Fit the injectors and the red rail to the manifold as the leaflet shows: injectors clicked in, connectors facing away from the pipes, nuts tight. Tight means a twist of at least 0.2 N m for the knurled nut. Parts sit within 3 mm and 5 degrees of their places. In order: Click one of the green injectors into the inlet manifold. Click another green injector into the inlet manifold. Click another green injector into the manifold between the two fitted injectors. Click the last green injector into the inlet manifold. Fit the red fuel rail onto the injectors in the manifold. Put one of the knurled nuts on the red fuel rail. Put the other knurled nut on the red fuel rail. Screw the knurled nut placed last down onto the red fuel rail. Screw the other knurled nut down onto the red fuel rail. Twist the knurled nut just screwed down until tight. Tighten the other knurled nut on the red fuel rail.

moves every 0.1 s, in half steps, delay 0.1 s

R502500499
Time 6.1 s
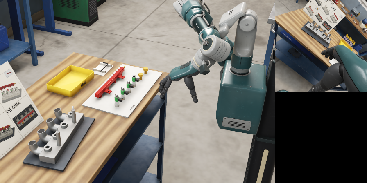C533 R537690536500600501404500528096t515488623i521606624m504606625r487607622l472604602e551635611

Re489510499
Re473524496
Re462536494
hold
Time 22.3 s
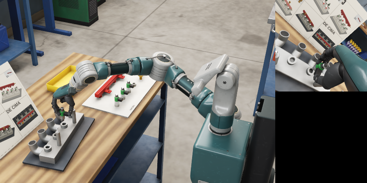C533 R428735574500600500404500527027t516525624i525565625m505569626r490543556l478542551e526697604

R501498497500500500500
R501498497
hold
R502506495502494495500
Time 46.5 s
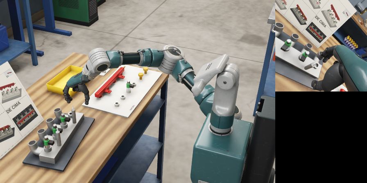C533 R443726584504600502405503530059t515509624i524584625m506584625r490540566l479540559e538693613

R567506590500504500500e579522547
R567506590500504500500e579522540
R567506590498504501500
R568506589498504501500
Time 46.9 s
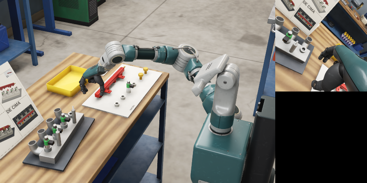C533 R458727606503600501406502533059t515509624i524584625m506584625r490540566l478539559e559698624

R568506589500504500500
R568504589501504502500
R567506590501504502500e576524515
R568508589500504500500e571520511
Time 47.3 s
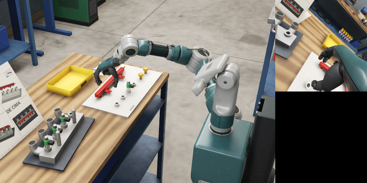C533 R472729625501600500407501536059t515509624i524584625m506584625r490540566l478539559e575704629

R567506590500504500500e567516506
R567504590501504502500e562520504
R566508588501504502500
R558524577500504500500
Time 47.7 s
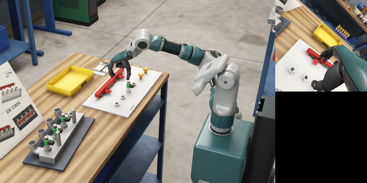C533 R484730642501600500408501538059t515509624i524584625m506584625r490540566l478539559e585707630

R545538558
R526542532500502500500
R511538510
R504522498
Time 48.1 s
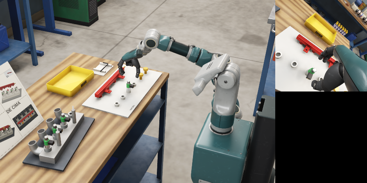C533 R493738655500600500408500540059t515509624i524584625m506584625r490540566l478539559e593712630

hold
R501498497
hold
R501502497t500503500i499497500m500498500
R503514496t500505500i499495500m500495500
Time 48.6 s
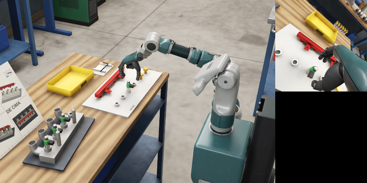C533 R493740655500600500408500540059t515509624i524584625m506584625r490540566l478539559e594712630

R505526496501500502500i500495500
R504536498t500504500i500495500m500495500
R501538497t500504500i500495500m500496500
R501536497t500504500i500495500m500496500
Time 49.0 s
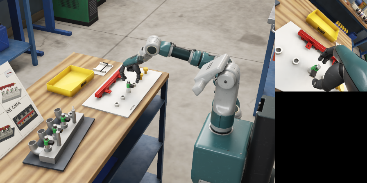C533 R494745655500600500408500540049t515514624i524578625m506579625r490540566l478539559e596714630

R501528497t500504500i500495500m500496500
R501516497t500504500i500495500m500496500
Rt500504500i500495500m500496500
Rt500504500i500495500m500496500
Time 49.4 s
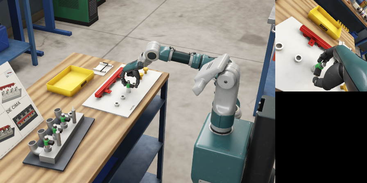C533 R493751655500600500408500540038t515519624i524571625m506573625r490540566l478539559e596715630

Rt500504500i500495500m500496501
Rt501500500i500499500m500496501
Rm500495500
Rt501509498i499494498m500497498
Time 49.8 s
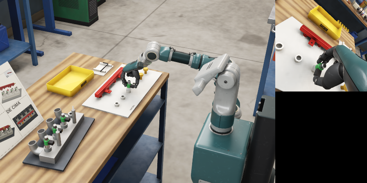C533 R493751655500600500408500540033t515521625i524569626m506570626r490540566l478539559e596715630

Rt501526493i498487496m500491496r500501498l501501498
Rt502533490i498484496m500488495r500500497
Rt502531490l501501497
R501494497i498484496m500487495r500500497
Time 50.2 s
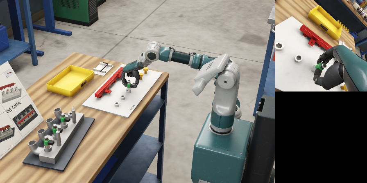C533 R493751655500600500408500540030t515523624i524568625m506568625r490541564l479539558e596715630

R501478497i498484495r500500497l500500498
R499458494t503528491r500500497l500500498
R484450479
R466454461500498500500r500500497l500501498
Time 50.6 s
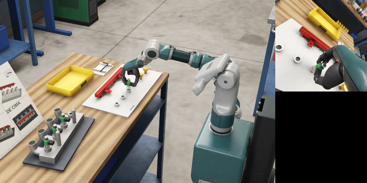C533 R493747655500600500408500540029t514524624i525568626m506569625r490540561l479540555e596714630

R443468440500496500500e453478502
R429478425502494499500r500501497l500501498e441474501
R422482418502494499500
R423484415500494500500
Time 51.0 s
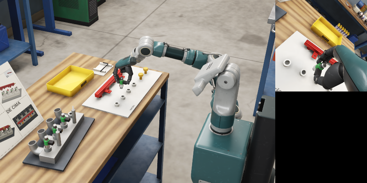C533 R483740644500600500407500538029t514524624i525567626m506569625r490540558l478541553e587710630

R423484417501494502500t504529491r499501499l500501499
R423484417501494502500
R423484417501494502500e422476484
R423486417500494500500i497484495r500502499e419474478
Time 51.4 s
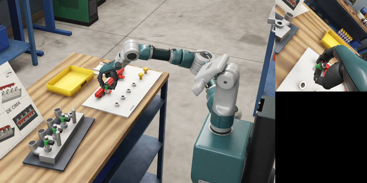C533 R467737628500600501406499534029t515524624i525567626m506569625r490542556l478542551e571706629

R423484417e419478474
R423484417501496502500e417482468
R423484417501494502500e417484464
R424484418501494502500e419486459
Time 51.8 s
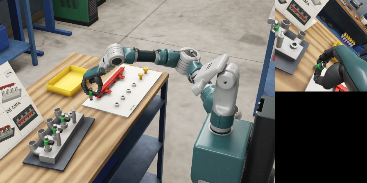C533 R449734609500600501405499530029t515524624i524568626m506569625r490543556l478542551e550700621

R429488423501494502500e422490457
R438492434501494502500e434490458
R459506455
R482518475
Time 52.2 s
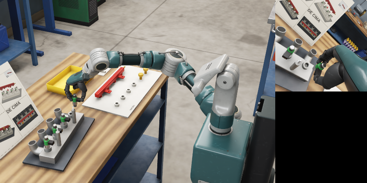C533 R436733595499600501404499526029t515524624i524568626m506569625r490543556l478542551e538698615

R496516491
hold
hold
hold
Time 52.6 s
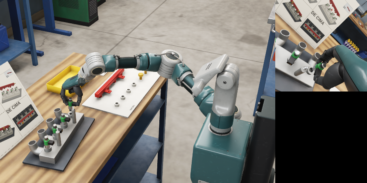C533 R433735593499600501403499526029t515524624i524568626m506569625r490543556l478542551e536699613

R500508496498502496500
R497516495497504493500
R497522495497504495500
R501522497
R504524498
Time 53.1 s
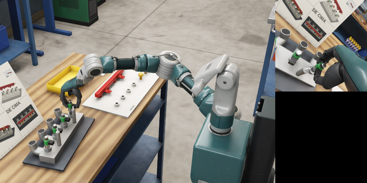C533 R433738592502600499404502528029t515524624i524568626m506569625r490543556l478542551e534700612

R502526499
R499526498
R501526497t505531489i497483494m500486494
R501526497t505535487i497481494m500484494
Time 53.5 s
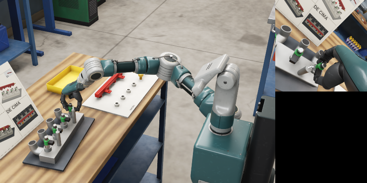C533 R433742592501600499404501528029t515523624i524567625m506568625r490543556l478542551e534702613

Rt506539484i497479493m500482493
R501522497t505541483
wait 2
R501514497
R501506497
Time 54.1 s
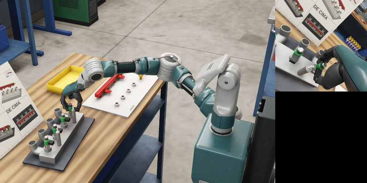C533 R433742592501600499404501528029t515524624i525567625m506568624r490543556l478542551e534703613

R501498497
R501492497
R502492495
hold
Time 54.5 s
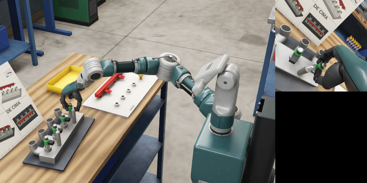C533 R433742592502600499404502528029t515524624i525567625m507568625r490543556l478542551e534702613

hold
R500496496t502522494i498489497m499490496
R500498496t500499500i500499500m500499500
Ri500501500m500501500
Rt500499500i500502500m501502500
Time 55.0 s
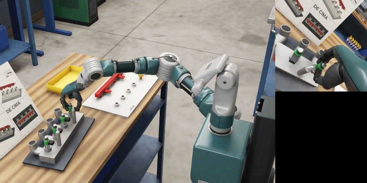C533 R433742592502600500404502528030t515523624i525568626m506569625r490543556l478542551e534702613

Rt500499500i500502500m500502500
R503496496t500498500i500503500m500502500
R503478496t501493500i500507500m500508500r500498504l501498502
R502456499i499507500m500510500l500499503e499480494
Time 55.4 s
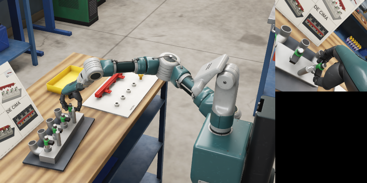C533 R433741592502600500404502528037t515520625i525571626m506572626r490543556l478542551e534702613

R504440505t500497500m500507500r500498507l501498505e501472493
R509444515500502500500m500500499l500499503e505478497
R525468548m500497500e527492516
R540498585500504500500r500500502l500500502
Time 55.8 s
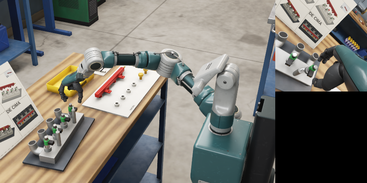C533 R434731594502600499404502529048t515515625i524577626m506579625r490541563l478540556e535697612

R549514605500506500500r500500502
R550518607500506500500r500500502
R551516604501504502500r500500502l500500502
R551516604501504502500e554518530
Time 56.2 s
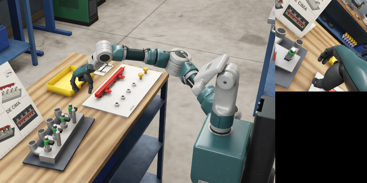C533 R443733616502600499405502532047t515515625i524577626m506577626r490541565l478540558e545700619

R551516604503506501500e547516524
R550514607502506499500l501499501e544518519
R549516605500506500500e536518516
R550516607e533516513
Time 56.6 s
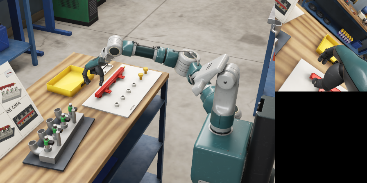C533 R453737639501600500406501535047t515515625i524577626m506577626r490541566l479539560e556704625

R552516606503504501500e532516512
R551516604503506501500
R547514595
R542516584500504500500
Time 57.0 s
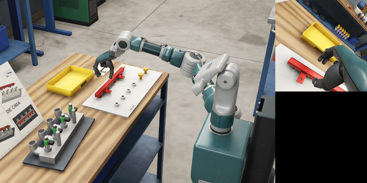C533 R464741663500600500408500539047t515515625i524577626m506577626r490541566l479539560e563708628

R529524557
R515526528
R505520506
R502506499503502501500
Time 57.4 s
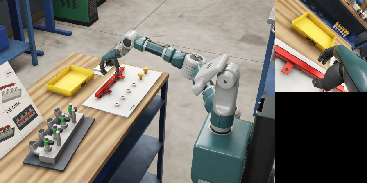C533 R468745672500600500408501539047t515515625i524577626m506577626r490541566l479539560e564710628

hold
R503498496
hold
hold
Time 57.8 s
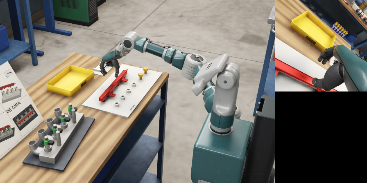C533 R468746672500600500408500540047t515515625i524577626m506577626r490541566l479539560e565711628

hold
hold
R511496481500498500500
R522496467500496500500
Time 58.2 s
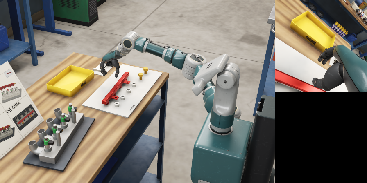C533 R468746672500600500408500540047t515515625i524577626m506577626r490541566l479539560e565711628

R534494455500494500500
R536494450498492501500e550500508
R532496454
R521496466499496498500
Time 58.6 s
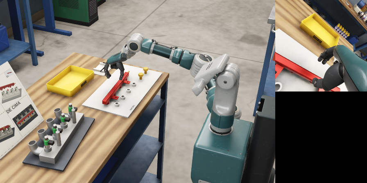C533 R475745663500600500407500536047t515515625i524577626m506577626r490541566l479539560e574711630

R511498481
R505498491500498500500
hold
hold
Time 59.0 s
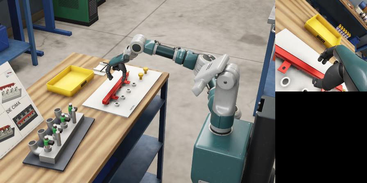C533 R477745660500600500406500535047t515515625i524577626m506577626r490541566l479539560e578711630

R499510494t500503500i500496500m500497500
R499524487t500505500i500494500m500495500
R499534487t500505500i500494500m500494500
R498536492t500505500i500494500m500494500
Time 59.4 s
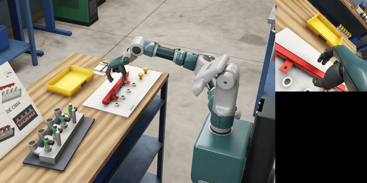C533 R477749658500600500406500535038t515519625i524572626m506573626r490541566l479539560e579713631

R500532496t500505500i500494500m500494500
R500524496t500505500i500494500m500494500
R503514496t500505500i500494500m500494500
Rt500505500i500493500m500494500
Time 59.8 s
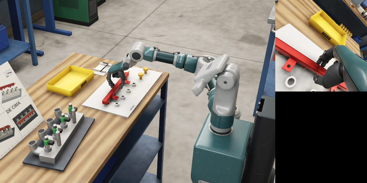C533 R476755658500600500406500535027t515524625i524566626m506566626r490541566l479539560e579714631

Rt500505500i500499500m500499500
Rt500506499m500501499
Rt500506499
R501498497t500505500
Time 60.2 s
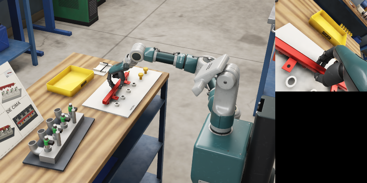C533 R476755658500600500406500535020t515530624i524566626m506566626r490541566l479539560e580714631

Rt500505499i499492498m500494499l500500499
Rt501517494i498485495m499488496r500500497l500500498
Rt503529487i497479493m499482493l501500497
Rt504533484m499484492r500500497
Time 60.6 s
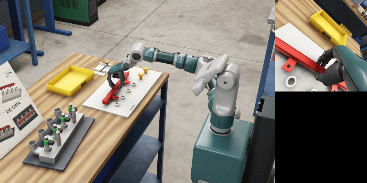C533 R476755658500600500406500535017t515532624i524563626m506564625r490540565l479539559e579714631

R501494497t504533485i496480493m499484493r500500497l501501497
R501476497r500500497
R501452497r500500497l500500498
R500424496r500500497l500500498
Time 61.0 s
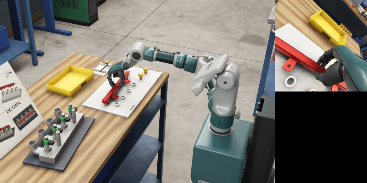C533 R476751658500600500406500535016t515532624i523563626m506563625r490540561l479539555e579714631

R499406494e485470496
R495392485i498480492r500501497l500501498e473458495
R486392469
R468418442500498500500
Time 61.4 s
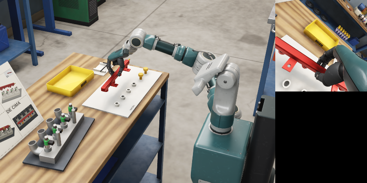C533 R475731656500600500406500535016t515532624i523563626m506563625r490541558l479540553e575706629

R455446417500496500500r499501499l500501499
R445470402
R444480398500498500500e456480487
R443486397500496500500r500501499l500501499e453478484
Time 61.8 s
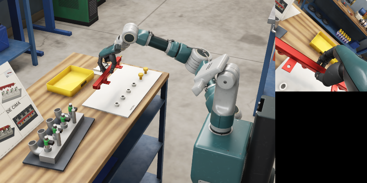C533 R465724638500600500406500533016t515532624i524563626m506563625r490542557l478541552e566702627

R445486396
R445486396500498500500
R444486396500498500500
R443488397501496502500
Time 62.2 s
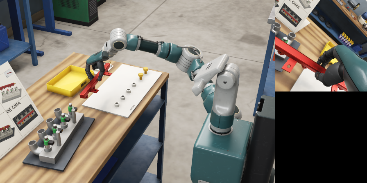C533 R453722617500600500405500531016t515532624i524563626m506563625r490543556l478542551e555698623

R443488397e437476465
R443488397500496500500
R445484398
R445486398500498500500
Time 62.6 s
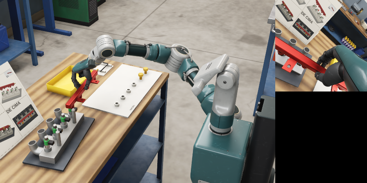C533 R441720596500600500404500528016t515532624i524563626m506563625r490543556l478542551e541693615

R444486398501498502500
R444486396501496502500e434482438
R445490398e436484435
R453506409501498502500e444494442
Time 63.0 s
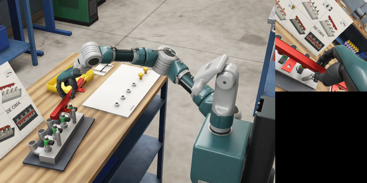C533 R429718575500600500404500527016t515532624i524563626m506563625r490543556l478542551e527690602

R462526427e455508455
R479536459500498500500e474516477
R492532482e489518494
R501520497e496512502
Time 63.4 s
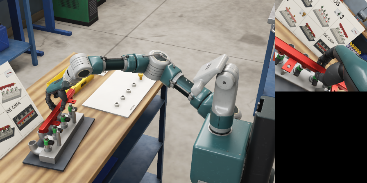C533 R424724565500600500403500526016t515532624i524563626m506563625r490543556l478542551e521691596

hold
R503496496
hold
hold
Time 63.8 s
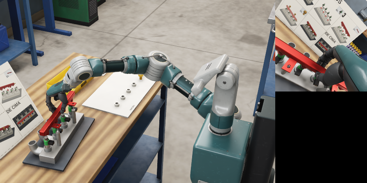C533 R424726565500600500403500526016t515532624i524563626m506563625r490543556l478542551e521692597

R501502497
R500506496
R500510496
R500508496
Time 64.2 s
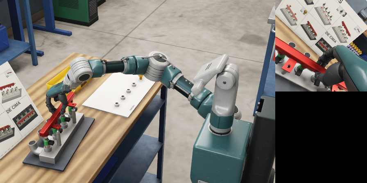C533 R424727565500600500403500526016t515532624i524563626m506563625r490543556l478542551e521693597

R502504499503502501500
hold
R500500500500500500500
R497500499
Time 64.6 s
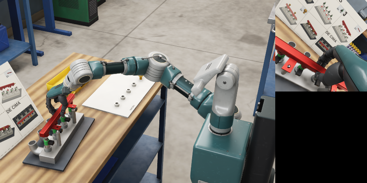C533 R424728565499600501403499526016t515532624i524563626m506563625r490543556l478542551e521694597

R498498496
R500498491
hold
R503498492
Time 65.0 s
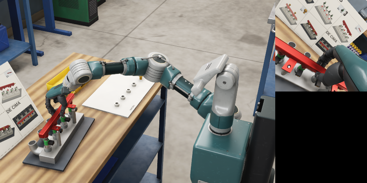C533 R423729565500600500403499526016t514532624i524563626m506563625r490543556l478542551e521694597

R506498493
R506498495
R505498497
hold
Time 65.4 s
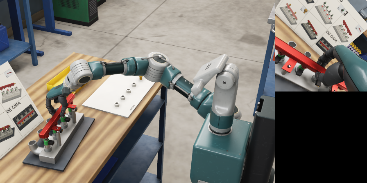C533 R424729565499600500403499526016t514532624i524563626m506563625r490543556l478542551e521694597

R504498498
R502500499
R501504497
R500508496
R500510496
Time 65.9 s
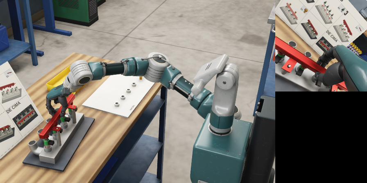C533 R424730565500600500403499526016t515532624i524563626m506563625r490543556l478542551e521695598

R500512496
R502516495
R502514495
hold
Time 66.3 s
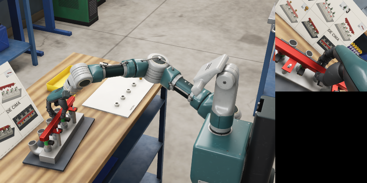C533 R423733565499600500403499526016t514532624i524563626m506563625r490543556l478542551e521696598

hold
Rt502517494i499490497m500491497
Rt500499500i500499500m500499500
Ri500501500m500501500
Rt500499500i500501500m500501500
Rt500499500i500502500m500502500
